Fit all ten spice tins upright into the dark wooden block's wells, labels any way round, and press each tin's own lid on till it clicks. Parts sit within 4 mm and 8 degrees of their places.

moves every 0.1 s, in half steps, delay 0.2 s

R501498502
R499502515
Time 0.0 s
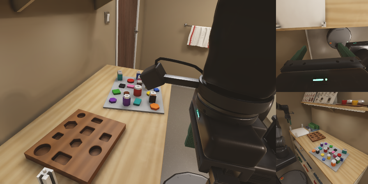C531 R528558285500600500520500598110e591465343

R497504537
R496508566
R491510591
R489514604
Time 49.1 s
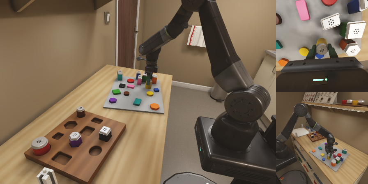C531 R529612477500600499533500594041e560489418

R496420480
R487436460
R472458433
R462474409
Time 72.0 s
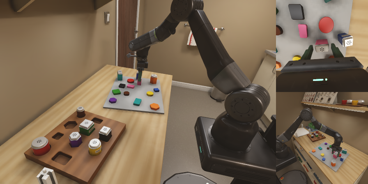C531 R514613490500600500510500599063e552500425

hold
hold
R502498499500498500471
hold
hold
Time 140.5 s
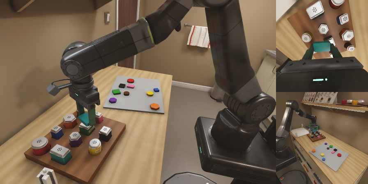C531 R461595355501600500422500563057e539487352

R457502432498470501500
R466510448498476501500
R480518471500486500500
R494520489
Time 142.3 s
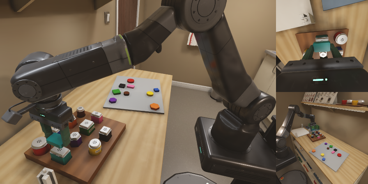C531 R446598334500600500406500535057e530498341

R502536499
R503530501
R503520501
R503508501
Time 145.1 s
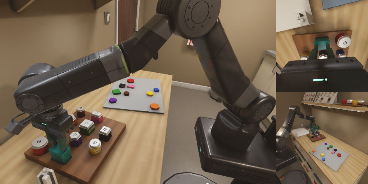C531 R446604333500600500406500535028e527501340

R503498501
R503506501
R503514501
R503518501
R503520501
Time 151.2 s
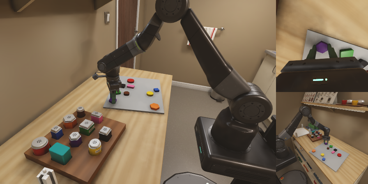C531 R475622430500600500467500594038e531499392

R493440466500502500500
R486434444500504500500
R479442423500504500500
R476454411500504500500
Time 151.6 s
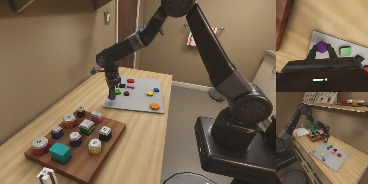C531 R474612425500600500468500595038e534494389

R473466404500506500500
R475474401498506501500
R473476402498506501500
R473478402500506500500
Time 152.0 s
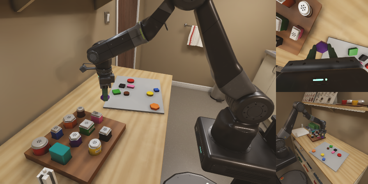C531 R468603405500600501472499596038e537489378

R473478402500506500500
R475478401498506501500
R475478401498506501500
R475480401500506500500
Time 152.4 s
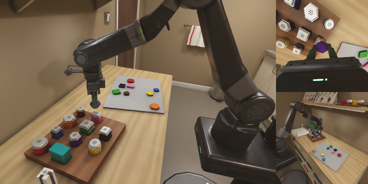C531 R462598383500600500476500597038e537488367

R473484402500506500500
R474490405
R478498419498504501500
R484506438498504501500
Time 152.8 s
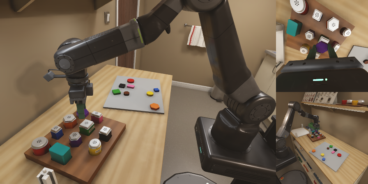C531 R455594361500600501480499598038e536489356

R493516464
R498520486
R501512497
R503502501500502500500
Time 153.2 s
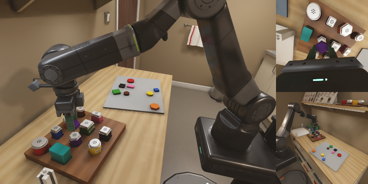C531 R452597349500600500482500598038e533493349

hold
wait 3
R503500503
hold
R503498503
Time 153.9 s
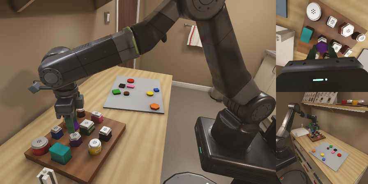C531 R452598349500600500483500599038e533493349

hold
hold
hold
R502516499
R500536500
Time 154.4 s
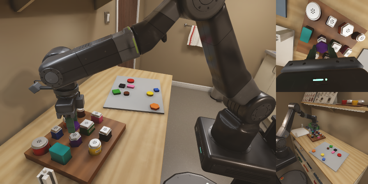C531 R452598349500600500483500599038e533493349

R500542500
R503534501
R503528501
R503520501
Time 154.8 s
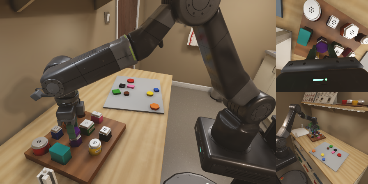C531 R452605349500600500483500599038e530496349

R503510501
hold
hold
R503504501500500500511
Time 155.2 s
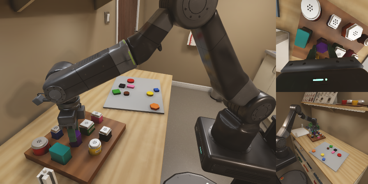C531 R452608349500600500483500599038e529498348

hold
hold
hold
R503490501
R503478501
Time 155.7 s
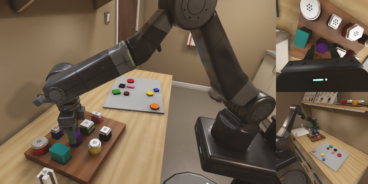C531 R452609349500600500483500599049e528498348

R503474501
R502478499
R502484499
hold
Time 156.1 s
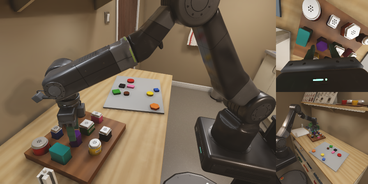C531 R452606349500600500483500599049e530496349

hold
R501498502500500500464
hold
hold
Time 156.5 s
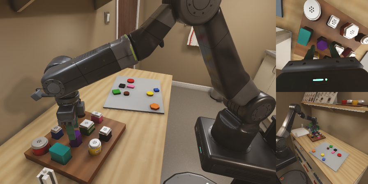C531 R452604349500600500483500599049e530496349

hold
hold
hold
R503500501
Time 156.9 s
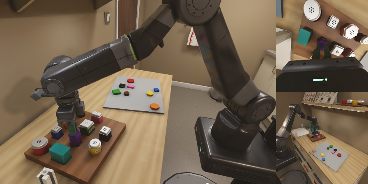C531 R452604349500600500483500599013e530496349

R503508501
R503514501
R503516501
R503520501
R503526501
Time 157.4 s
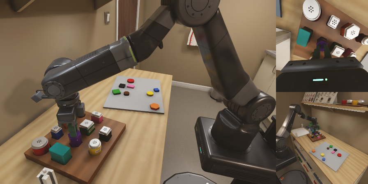C531 R452606349500600500483500599013e530496349

R503530501
R503530501
hold
hold
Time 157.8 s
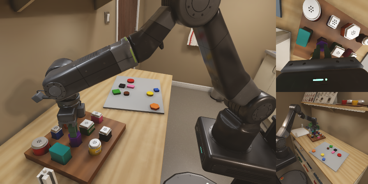C531 R452606349499600500483500599013e529497349

R503510501
R504488505
R506466519500498500500
R513450540
R522462569500496500500
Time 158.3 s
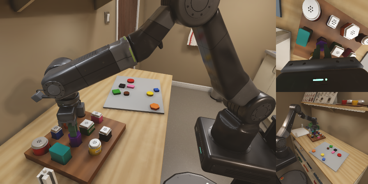C531 R452605350500600500483500599013e530497349

R525478593500494500540
R527494603500494500540
R527502605500494500540
R527508605500492500540
